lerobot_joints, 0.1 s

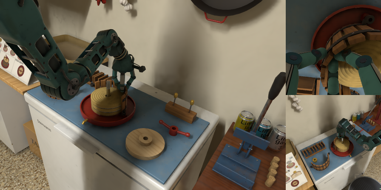R joints -1 18 93 -21 -77 -148, 536 -35 115, 0 0 -100, -84 55 0, 12, tips 0 -22 153, 9 5 153, -9 5 153. Torso joints 811. Base. Camera -188 -418 611, 78 30 -54, 41 -91 8
{"j1.pos": -0.6, "j2.pos": 18.2, "j3.pos": 93.4, "j4.pos": -21.4, "j5.pos": -77.3, "j6.pos": -147.8, "grip.pos": 8, "thumb_x.pos": 0.0, "thumb_y.pos": -21.7, "thumb_z.pos": 152.8, "index_x.pos": 9.1, "index_y.pos": 5.3, "index_z.pos": 153.0, "middle_x.pos": -9.1, "middle_y.pos": 5.2, "middle_z.pos": 152.8, "t1.pos": 811.3, "forward.pos": 0.0, "left.pos": 0.0, "turn_left.pos": 0.0}

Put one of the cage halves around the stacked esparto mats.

{"j1.pos": -0.6, "j2.pos": 18.2, "j3.pos": 93.5, "j4.pos": -21.4, "j5.pos": -77.4, "j6.pos": -147.8, "grip.pos": 4, "thumb_x.pos": 0.0, "thumb_y.pos": -21.0, "thumb_z.pos": 152.6, "index_x.pos": 5.6, "index_y.pos": 3.1, "index_z.pos": 152.9, "middle_x.pos": -5.5, "middle_y.pos": 3.1, "middle_z.pos": 152.7, "t1.pos": 811.3, "forward.pos": -0.1, "left.pos": 0.0, "turn_left.pos": 0.0}
